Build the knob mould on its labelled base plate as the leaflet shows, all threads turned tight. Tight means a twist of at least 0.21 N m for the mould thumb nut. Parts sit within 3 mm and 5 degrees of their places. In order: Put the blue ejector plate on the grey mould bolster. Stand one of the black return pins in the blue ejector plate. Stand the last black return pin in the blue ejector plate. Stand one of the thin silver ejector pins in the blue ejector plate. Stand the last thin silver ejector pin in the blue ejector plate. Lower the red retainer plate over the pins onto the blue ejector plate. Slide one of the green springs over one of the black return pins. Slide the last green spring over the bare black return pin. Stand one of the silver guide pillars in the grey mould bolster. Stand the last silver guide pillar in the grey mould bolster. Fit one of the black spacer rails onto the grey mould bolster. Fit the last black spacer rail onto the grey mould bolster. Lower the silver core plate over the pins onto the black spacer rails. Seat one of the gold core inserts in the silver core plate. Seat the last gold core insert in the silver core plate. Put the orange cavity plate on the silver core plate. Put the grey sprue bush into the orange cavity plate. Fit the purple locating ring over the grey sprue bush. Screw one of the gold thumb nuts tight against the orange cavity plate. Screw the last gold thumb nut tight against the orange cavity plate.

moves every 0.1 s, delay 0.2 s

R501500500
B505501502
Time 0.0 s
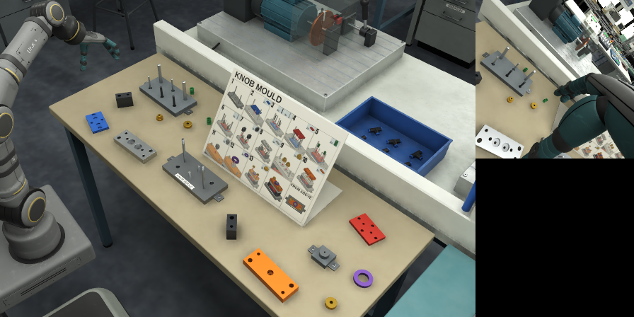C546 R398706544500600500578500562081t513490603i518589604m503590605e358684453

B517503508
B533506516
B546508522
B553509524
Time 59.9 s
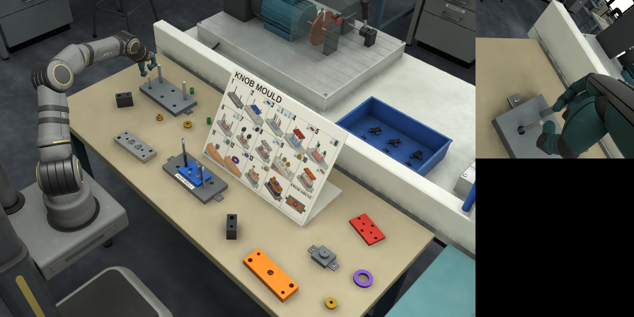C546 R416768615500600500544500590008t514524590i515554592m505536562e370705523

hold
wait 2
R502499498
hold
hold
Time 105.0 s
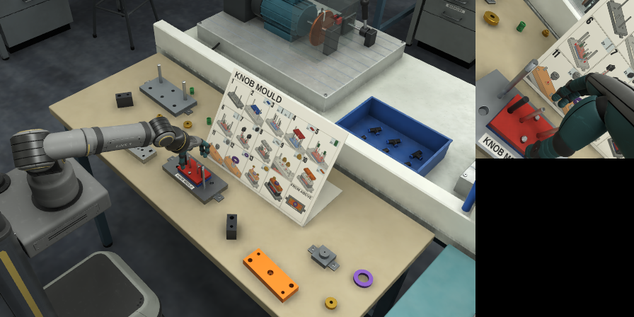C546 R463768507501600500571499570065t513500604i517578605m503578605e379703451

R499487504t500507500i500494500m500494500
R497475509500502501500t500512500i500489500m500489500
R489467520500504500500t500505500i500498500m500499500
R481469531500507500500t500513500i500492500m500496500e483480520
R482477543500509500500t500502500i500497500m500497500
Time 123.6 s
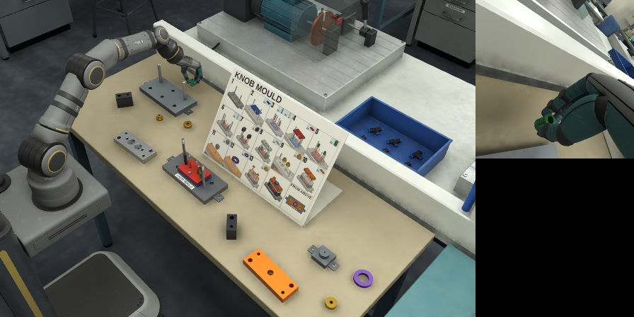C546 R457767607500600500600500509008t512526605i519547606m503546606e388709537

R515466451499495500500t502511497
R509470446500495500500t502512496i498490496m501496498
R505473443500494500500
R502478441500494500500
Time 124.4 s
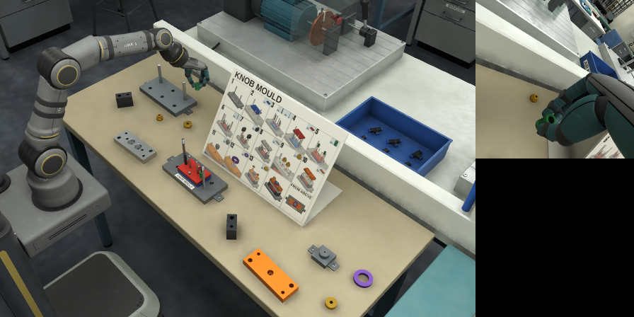C546 R463747569500600500597500523007t513526604i518547606m504546605e379688510

R494494438500494500500
R493498438500494501500
R493502439499494501500
R492507439499494501500
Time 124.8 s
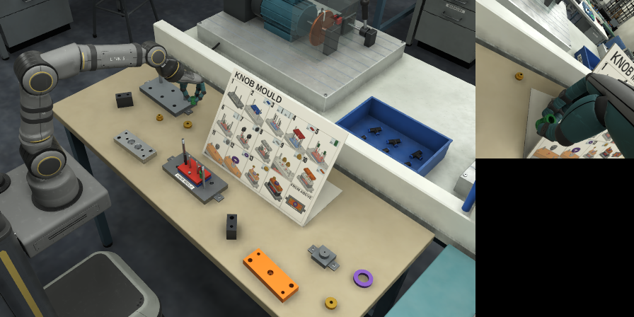C546 R461745546501600500595499531007t513526604i518547606m504546605e369684498

R492512440499494500500
R492521443500494500500
R493528450500495500500
R496533464
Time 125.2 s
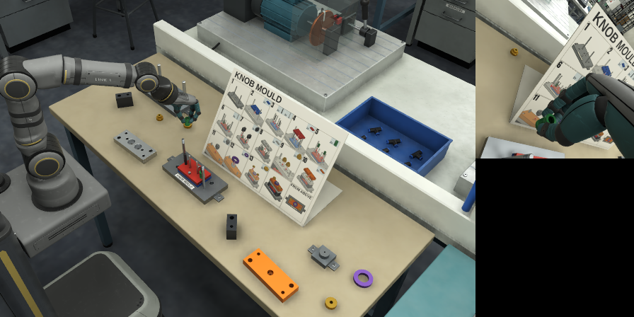C546 R458749524501600500593499538007t513526604i518547606m504546605e361684492

R498532479499498501500
R500525491
R501515497t500511497i500491497m500498499
R501507499t500509498i500492498
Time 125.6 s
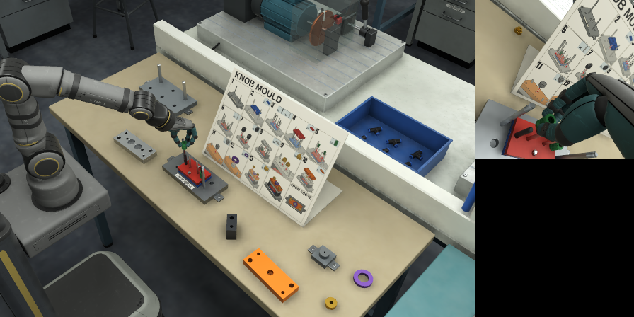C546 R456760514500600500591500541007t513526604i518547606m504546605e362684491

hold
hold
Ri498493497
hold
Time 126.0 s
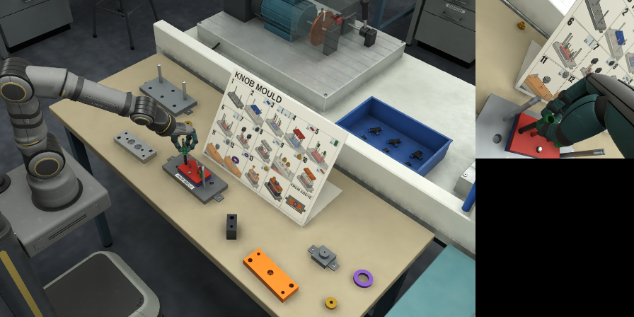C546 R456762514500600500591500541008t512526605i519546607m504546605e363684491

hold
hold
R500500501
hold
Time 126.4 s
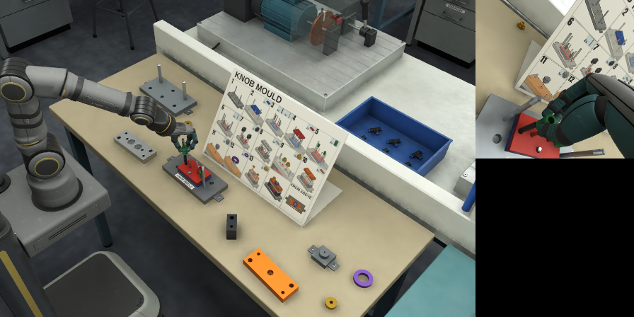C546 R456762514500600500591500541008t512526605i518546606m503546605e363684491

R501500501
R501500501
hold
hold
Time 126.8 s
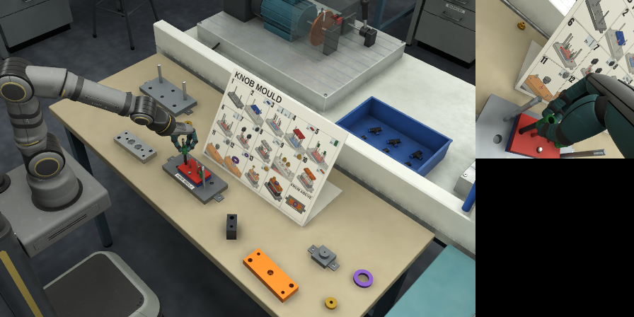C546 R456762514500600500591500541008t512526605i518546606m503546605e363684491

hold
R501500500501500500500
R501501501503500499500
R500502501504500499500
R500504501
R500506501
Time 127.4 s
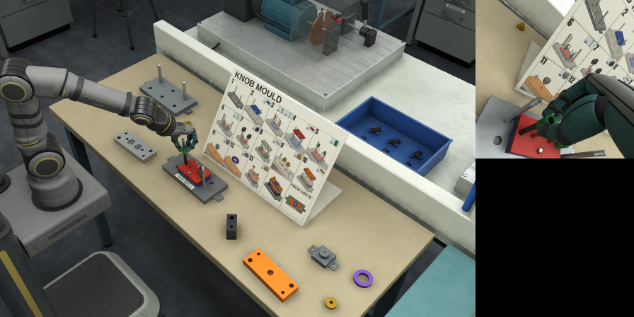C546 R456762515500600502591499541008t512526605i518546606m503546605e363684491

R500508501
R501507500
R501507500t502510497m500498500
R501506500
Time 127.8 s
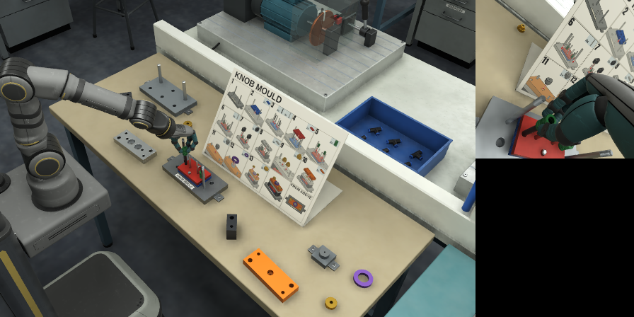C546 R456764515501600504591498541008t512526605i518546606m503546605e363684491

R500507501
R500507500
R500507500
R501507500
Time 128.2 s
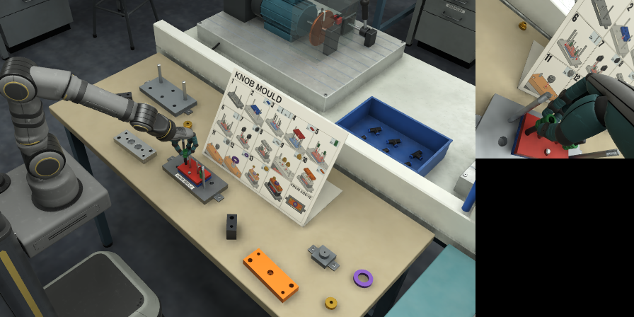C546 R456767515501600504591498541008t513526605i518547606m503547606e365684492

R501507500
R501507500
R500506500
R500506500
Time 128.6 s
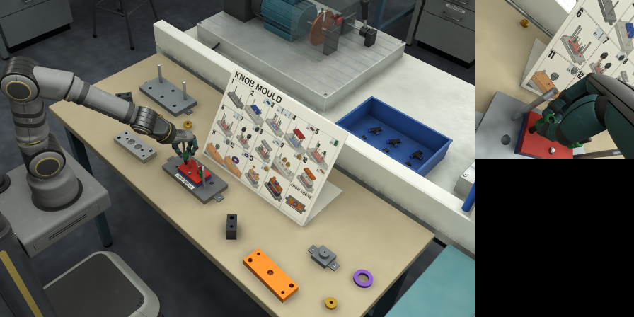C546 R456769515501600504591498541008t513526605i518547606m503547606e366684493

R501506500
R501507501t500509498i500492497
R501507501
R500507501
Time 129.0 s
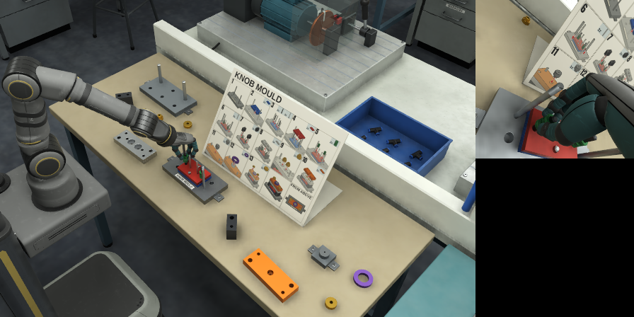C546 R456771515501600504591498541008t513526604i518547606m503547606e367684493

R500506500
R500505500
hold
hold
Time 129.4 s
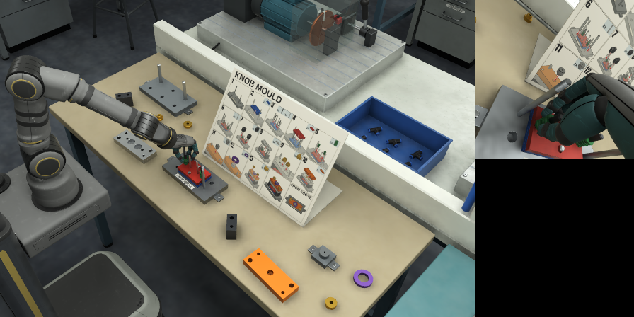C546 R456774515501600504591498541008t512526605i519546606m503547606e369684494

hold
R501500500t501505499i499497499m500499499
R501499500t500499500i500499500m500499500
Ri500501500m500501500
R501497501t500498500i500501500m500502500
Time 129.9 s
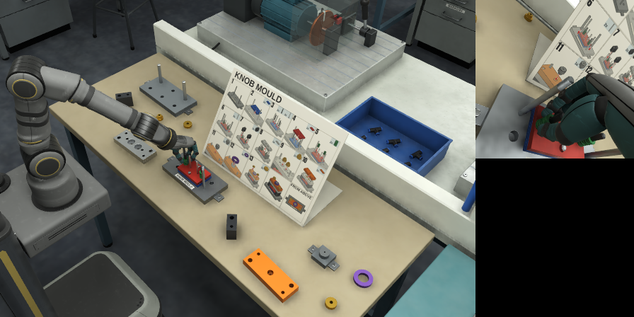C546 R456774515501600504591498541008t512526605i519546606m503547606e369684494

R501489501t500498500i500502500m500503500
R500479501t500498500i500503500m500503500
R499465504t500493499i500511499m500510499
R497454510t501496499
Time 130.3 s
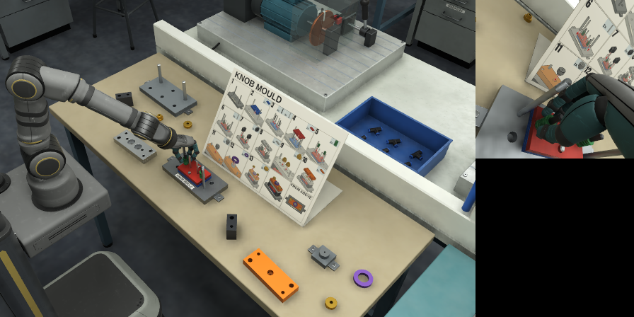C546 R456772515501600504591498541013t512523605i519548606m503549606e367684493

R494450524t501499500i499507500m500507500
R490454537499500501500i499503500
R486464550
R484474557
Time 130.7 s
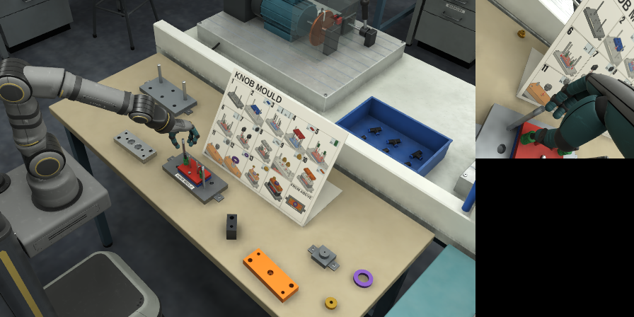C546 R455756520501600504591498541026t512519604i518558606m503558605e359684490

R483483562
R482489563500500500500
R482494564
R482498564500500500500
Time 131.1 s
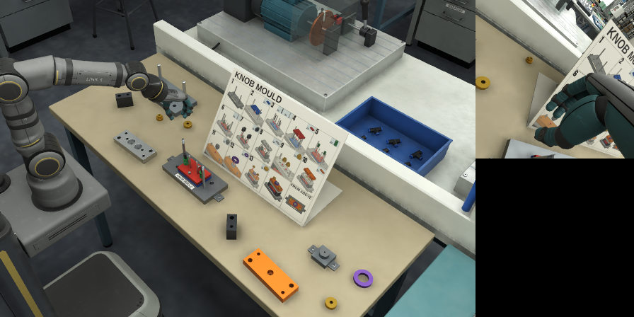C546 R449747541500600502591499541025t512521605i518558605m503558606e358684492

R482501564
R482503564500500500500
R482505564500500500500
R482506564
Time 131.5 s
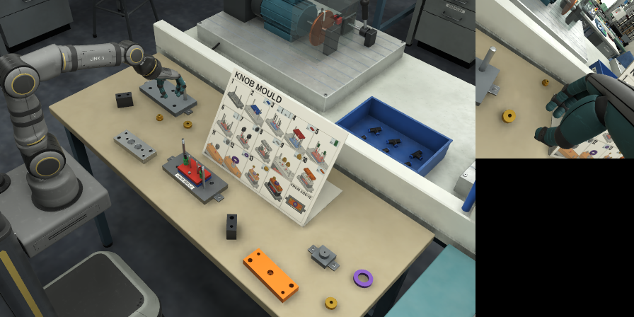C546 R442746564500600501591499541025t512521605i518558605m503558606e364684498

R482508564
R482509563500500500500
R482511563
R482512563
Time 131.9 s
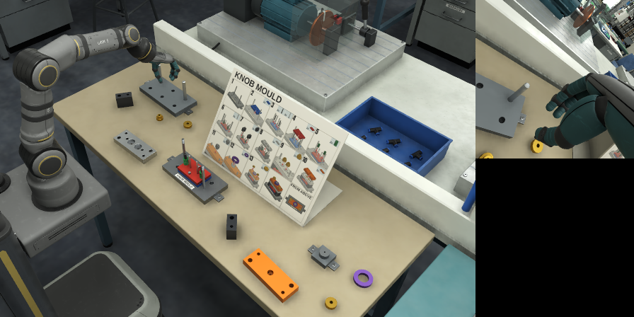C546 R435748587500600501591500541025t512521605i518558605m503558606e374687509

R483513562
R483514560500500500500
R485514552
R488513541
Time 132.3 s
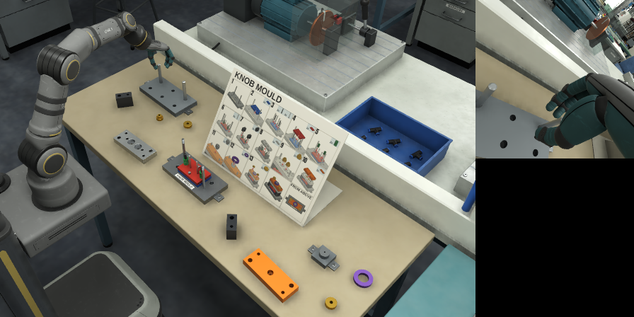C546 R428753610500600500591500541025t512521605i518558605m503558606e381696526

R494510523
R498508510
hold
R501502499
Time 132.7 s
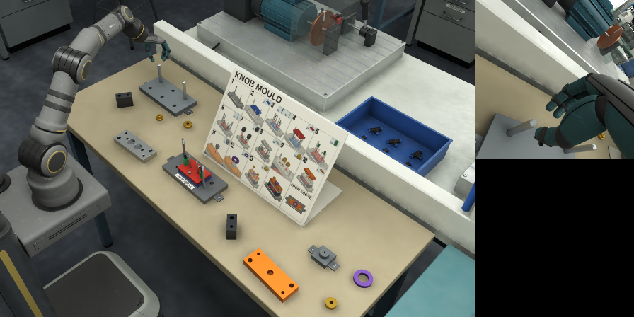C546 R424757624500600500591500541025t512521605i518558605m503558606e382704535

hold
hold
hold
hold
hold
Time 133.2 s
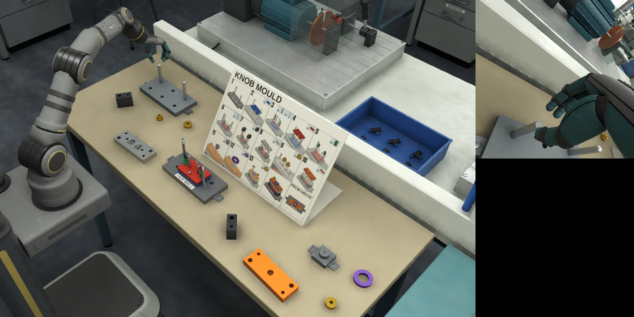C546 R424758624500600500591500541025t512521605i518558605m503558606e382703535

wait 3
R501503498e504501498
R501508498
R501514498
R500516500
R500514499
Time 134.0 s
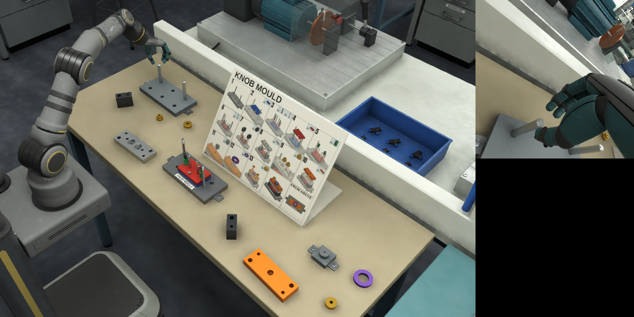C546 R424760624500600500591500541025t512521605i518558605m503558606e383704535

R500510499
hold
hold
hold
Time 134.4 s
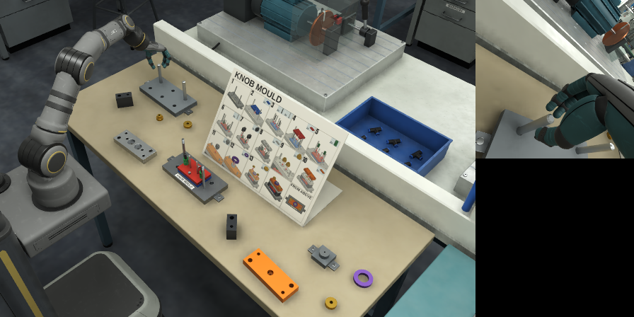C546 R424765624500600500591500541025t512521605i518558605m503558606e383704535

Rt501506500i500497500m500497500
Rt500505500i501497500
Rt500505500
Rt500506499i501497500m500497500
Rt501506499i500497500m500497500
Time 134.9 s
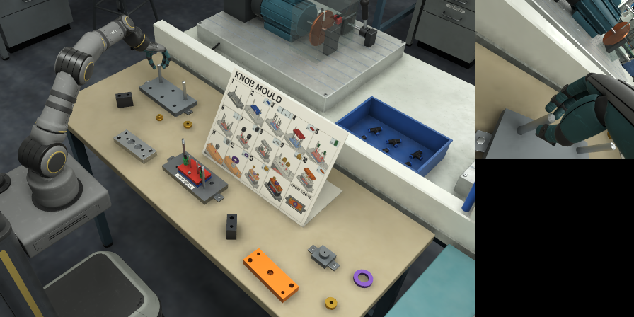C546 R424765624500600500591500541018t513525605i518555605m503556606e383704535

Rt501506499
R501500500i500497500m500497500
Rt500502500i500497500m500497500
Rm500497500
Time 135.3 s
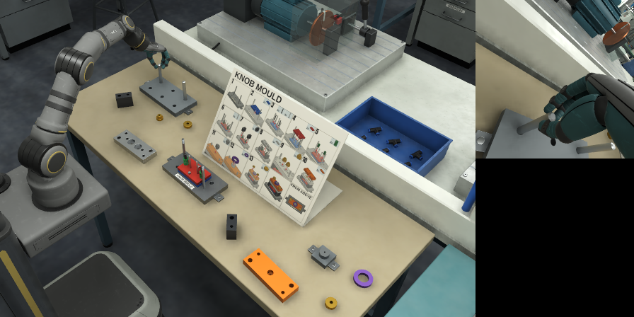C546 R424765624500600500591500541010t513531604i519553605m503553606e383704535

Rt500501500i499497500m500497500
Rt500503500m500497500
Rt499504500i499497500
Rm501497500
